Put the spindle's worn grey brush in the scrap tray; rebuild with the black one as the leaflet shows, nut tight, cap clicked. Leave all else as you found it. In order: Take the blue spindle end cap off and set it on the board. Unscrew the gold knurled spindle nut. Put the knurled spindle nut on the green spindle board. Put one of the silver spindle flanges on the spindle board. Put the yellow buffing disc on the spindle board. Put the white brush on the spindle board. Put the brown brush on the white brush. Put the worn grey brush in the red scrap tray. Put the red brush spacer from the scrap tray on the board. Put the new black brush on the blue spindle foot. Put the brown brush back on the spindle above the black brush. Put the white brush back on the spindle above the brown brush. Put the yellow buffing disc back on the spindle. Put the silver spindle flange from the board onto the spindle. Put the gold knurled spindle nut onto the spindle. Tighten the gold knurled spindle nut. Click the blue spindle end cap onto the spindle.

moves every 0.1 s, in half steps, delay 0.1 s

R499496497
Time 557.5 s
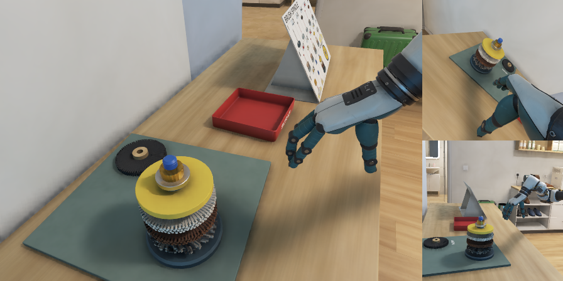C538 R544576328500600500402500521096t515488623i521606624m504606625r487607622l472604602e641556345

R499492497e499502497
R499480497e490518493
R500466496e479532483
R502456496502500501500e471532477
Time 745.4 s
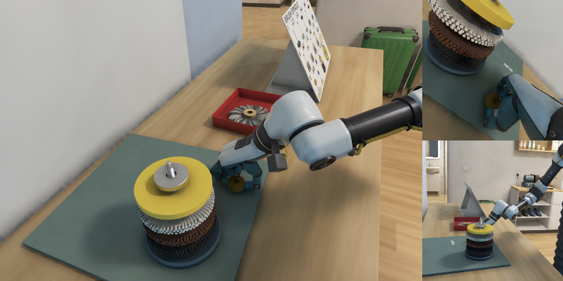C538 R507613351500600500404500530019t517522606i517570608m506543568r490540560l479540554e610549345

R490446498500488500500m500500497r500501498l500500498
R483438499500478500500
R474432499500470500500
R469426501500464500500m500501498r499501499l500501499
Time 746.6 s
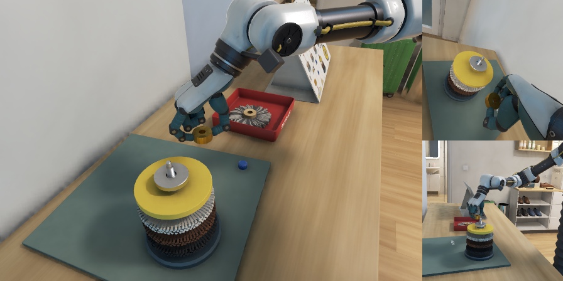C538 R490575348500600500405500467020t517522606i517570608m506545562r490542556l478542551e594527365

R465464461500464500500
R465468457500464500500
R464470454500464500500
R464474450500464500500
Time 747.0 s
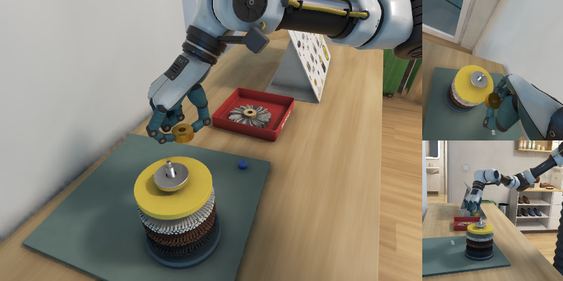C538 R482569340500600500417500445020t517522606i517570608m506545562r490542556l478542551e582531357

R465476448500466500500
R472482456500474500500
R480484468502482501500
R492490483502490501500
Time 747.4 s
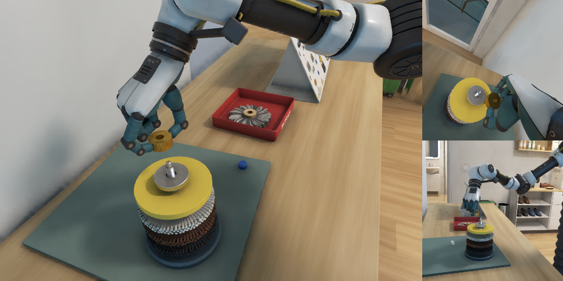C538 R475565330500600500431500428020t517522606i517570608m506545562r490542556l478542551e569532344

hold
R503496499
hold
hold
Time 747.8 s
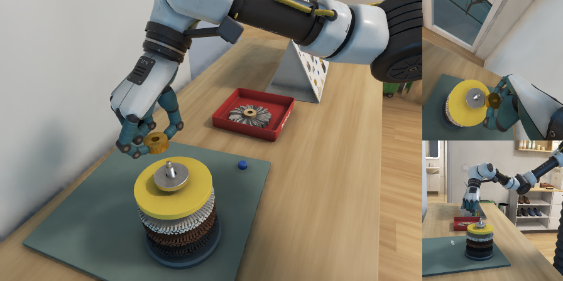C538 R474565329500600500433500426020t517522606i517570608m506545562r490542556l478542551e566532342

hold
hold
R505494498
hold
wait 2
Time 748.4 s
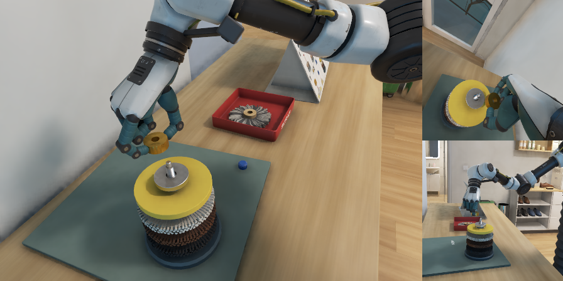C538 R475565329500600500433500426020t517522606i517570608m506545562r490542556l478542551e566532342

R513498486
R522500473
R525504470
R522506473
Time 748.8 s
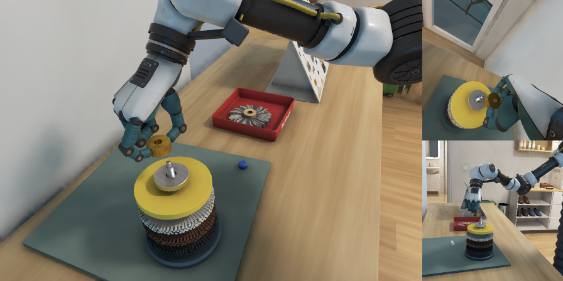C538 R476565327500600500433500426020t517522606i517570608m506545562r490542556l478542551e568533342

R515510483
R506514492
R504514497
R503514499
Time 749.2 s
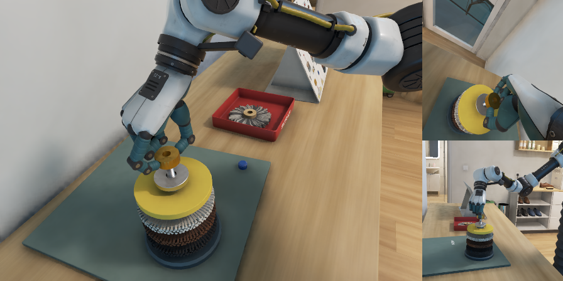C538 R479568323500600500433500426020t517522606i517570608m506545562r490542556l478542551e571536341

R503512499
R503510499
R503504499
hold
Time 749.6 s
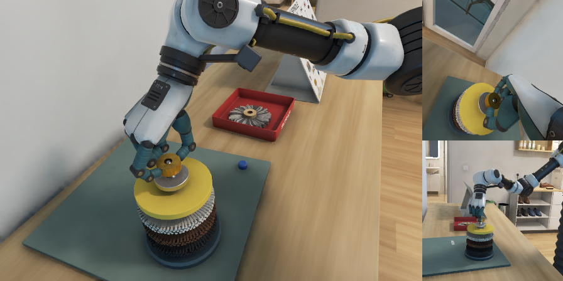C538 R479571323500600500433500426020t517522606i517570608m506545562r490542556l478542551e572537341

hold
hold
R502498496t499507498i502489496r500501500
R502502496
R504502497
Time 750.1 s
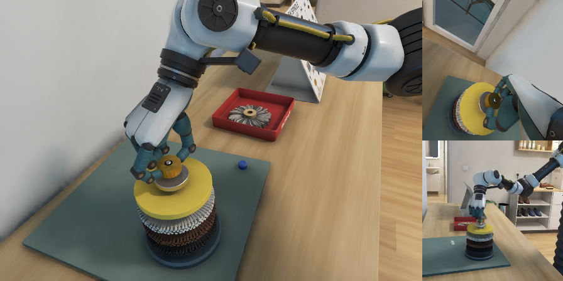C538 R479572323500600500433500426020t517522607i517570608m506545562r490542556l478542551e572537341

R503502499499508502500t499508497
R503502499500542500500
R503502499500578500500
R504502500500598500500
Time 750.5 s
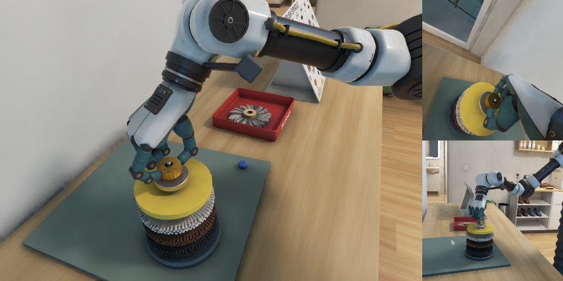C538 R479573323500600500420500440020t516522607i517570608m506545562r490543556l478542550e574539341

R504502500500606500500
R503502499501610498500
R504500500501610498500
R504500500501612498500
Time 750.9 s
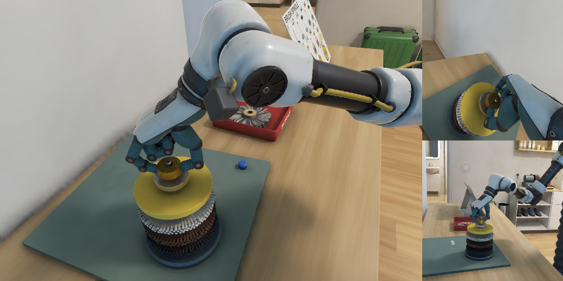C538 R479573323500600499400500510020t516522607i517570608m506545562r490543556l478542550e580548330

R504502500501614498500
R504502500501614498500
R505502498501614498500
R505502498501614498500
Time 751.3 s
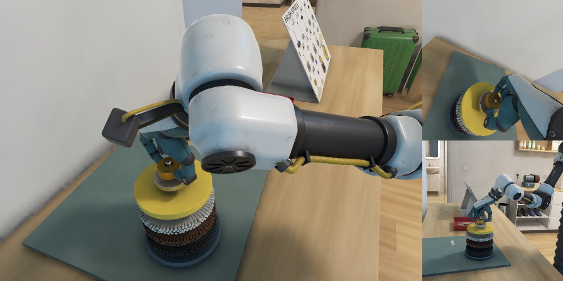C538 R479573323499600499437501578020t516522607i517570608m506545562r490543556l478542550e574550310

R505502498501614498500
R505500498502610496500
R505500498502606496500
R505500498501582498500
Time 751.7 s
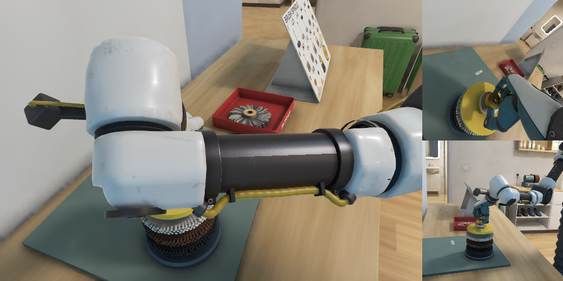C538 R480573323499600500511500599020t516522607i517570608m506545562r490543556l478542550e559539298

R505500498500544500500
hold
hold
R505500498t500506498i501492497
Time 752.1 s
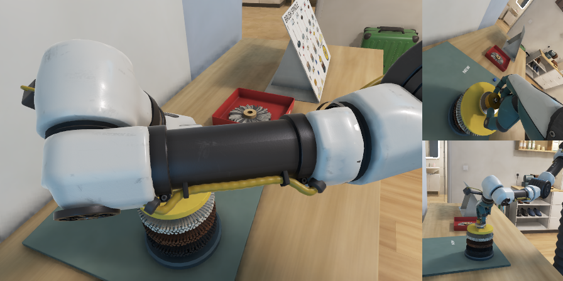C538 R480573323499600500538500592020t516522607i517570608m506545562r490543556l478542550e551530296

Rt500502499i500497499
R505498498t500499500i500501500
R505498498498492499500t499496500i500503500
R505498498498458499500t498495500i499505500
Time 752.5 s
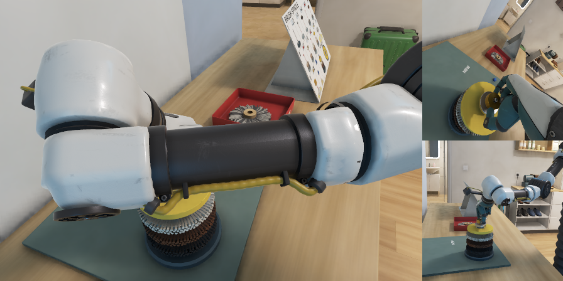C538 R480573323500600500538500593021t516522607i517571608m506545562r490543556l478542550e551530296

R503496499500422500500
R503496499502398501500t500499500i499503500m500499503r500499502l500499502
R502496501501390503500t501500500m500498507r500497504l500499503
R502496501500384500500i500501500m500499508r500498506l501498506
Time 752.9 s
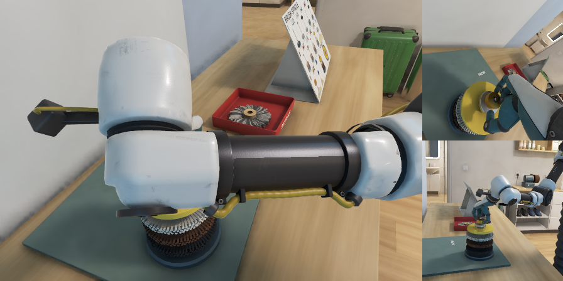C538 R480573323500600499482501598027t515518607i516575608m506544564r490542557l478541551e561541299

R502494501500384500500t501500500m500499507r500499504l500499504
R500496500501382503500m500500505
R498496499499384502500r500500502l500500502
R499496497499384502500
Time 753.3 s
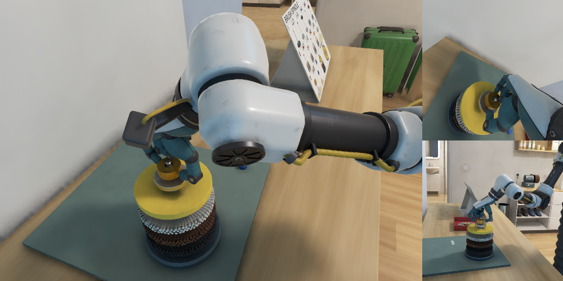C538 R480573324500600500415500553027t516518607i516576608m506543573r490540562l478540556e575551312

R499496497499388502500m500500501r500500502
R501496498497390501500r500500502l500500502
R501494498498392499500r500500502
R501496498498394499500r500500502l501500501
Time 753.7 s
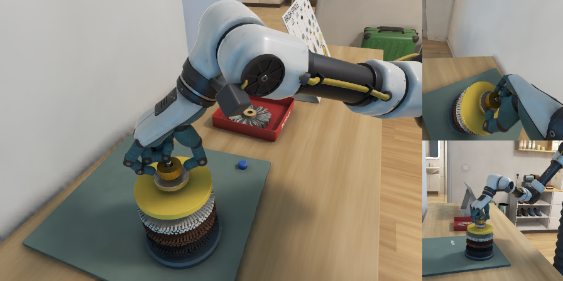C538 R479573323500600501403500476027t516518607i516576608m506543574r490540565l478540558e580547333

R499496497498396499500
R499494497498398499500l501499501
R499494497498398499500
R501496498498400499500
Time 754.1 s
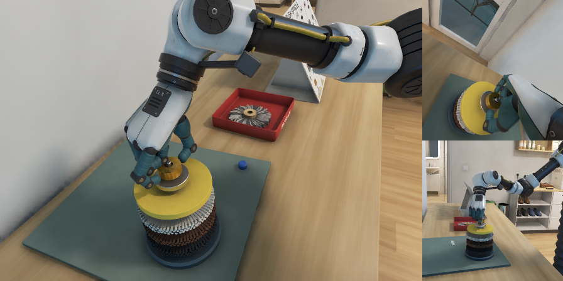C538 R479573323500600501444501417027t516518607i516576608m506543574r490540566l479539560e571537340

R502494496498416499500
R502494496498434499500
R504494497500446500500
R505494498500450500500
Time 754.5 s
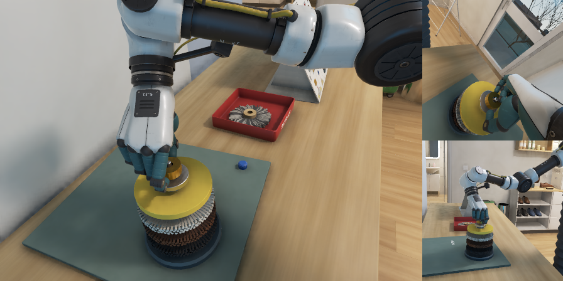C538 R479573323500600500497500400027t516518607i516576608m506543574r490540566l479539560e555526331

R505494498500456500500
R504494497500472500500
hold
hold
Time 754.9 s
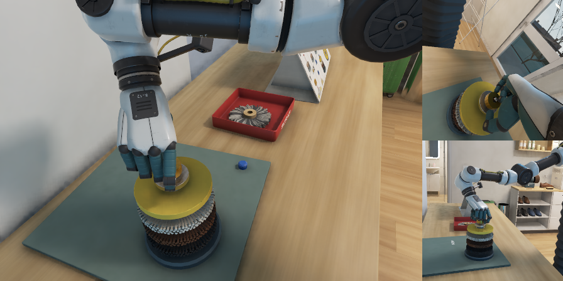C538 R479573323500600499523499403027t516518607i516576608m506543574r490540566l479539560e544515323

R507496499
hold
hold
hold
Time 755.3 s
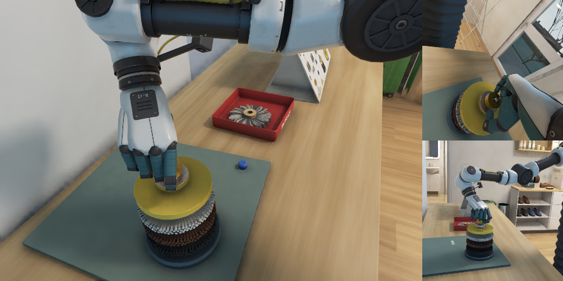C538 R479573323500600499523499403027t516518607i516576608m506543574r490540566l479539560e544514323

hold
hold
hold
R508494497
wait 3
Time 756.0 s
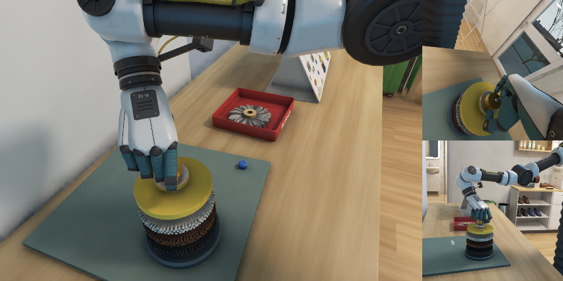C538 R479573323500600500523500403027t516518607i516576608m506543574r490540566l479539560e545516323

Rt501505500i500495500
R503496499502502501500
Ri501495500
Rt500501500i500495500
Rt500498500i500499500
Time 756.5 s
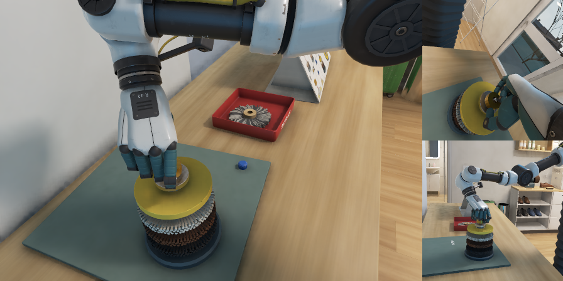C538 R479573323500600500522500402020t517522607i517571608m506543574r490540566l479539560e545516323

R505496498500504500500t500501499i501496498m500500499r500500499l500501499
R504496500500522500500t500506498i501493497m500500497r500500497l500500497
R504496502500540500500t500508498i501491497l501500497
R504496502500550500500i501492497m500500497r500500497l501500497
R504496502500552500500t502509498i502490497m500500497r500500497l501501497
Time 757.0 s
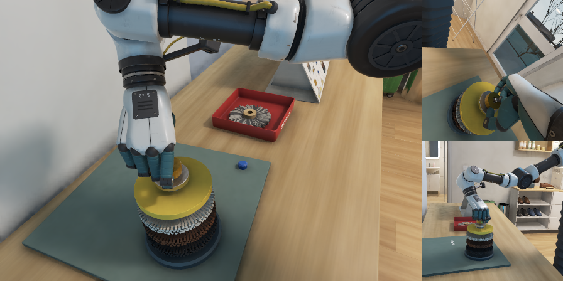C538 R479573323500600500508500400019t516522606i517570607m506543572r490540564l479539558e550522327

R504496502500566500500m500500497r500500497
R504496502499584502500m500500497r500500497l500500498
R506496501499598502500t501508497i501489496m500500497r500500497l500500498
R506498501500602500500
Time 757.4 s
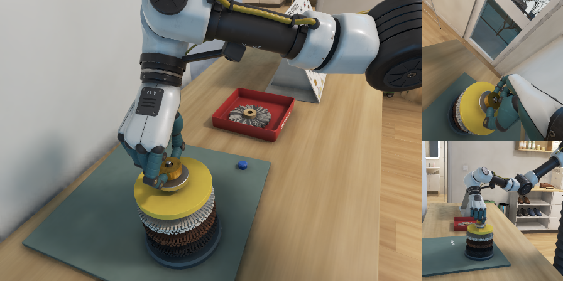C538 R479573323500600500461500408019t517523607i518570608m506543568r490540560l479540555e564533337

R505498498500602500500m500500497r500501497l500501498
R505498498499604502500
R505498498499606502500
R505498498500608500500i502489496m500501498r499501499l500501499
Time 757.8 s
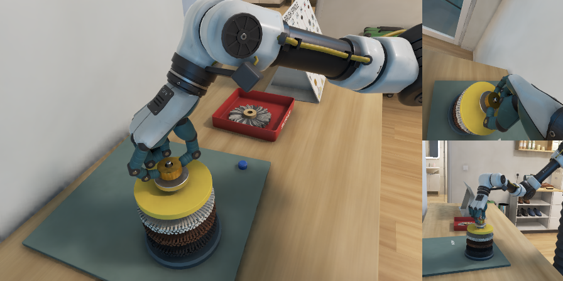C538 R479573324500600500410500457019t517523606i517570608m506543565r491541557l479540552e578542339

R505498498501612498500
R505498498503616499500
R505498498503616499500m500501500r500502499
R505498498503618499500
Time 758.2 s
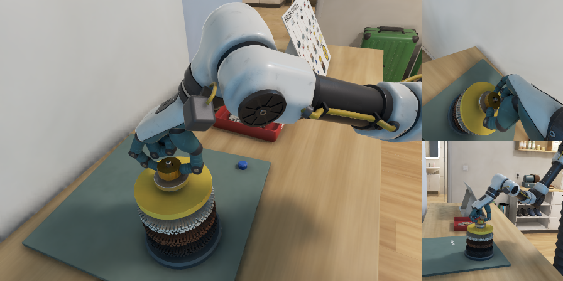C538 R479573324500600499405500532019t517523606i517570608m506544563r490542556l478541551e579551321

R505498498501618498500
R505498498501618498500
R504498497501618498500
R504496497503614499500
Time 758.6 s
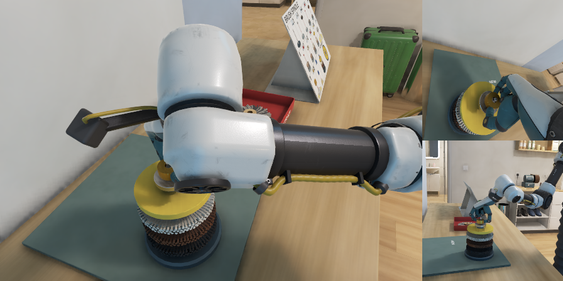C538 R480573324500600499461501592020t517523607i517570608m506545563r490543556l478541551e568546303

R504496497501610498500
R504496497500582500500
R505496498500542500500
hold
